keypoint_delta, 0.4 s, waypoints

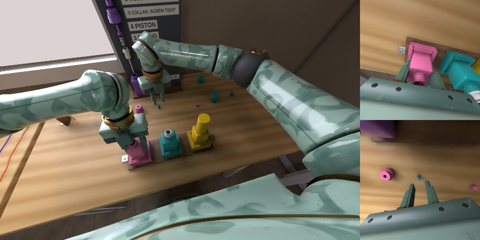R -94 383 371, 0 100 -1, 87 1 48, 27. L -142 375 151, 5 98 -19, 97 -1 24, 45. Base. Camera 444, 0 82 57, 100 0 0

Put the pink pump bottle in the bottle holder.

R499503501 L500498501490500497510500502
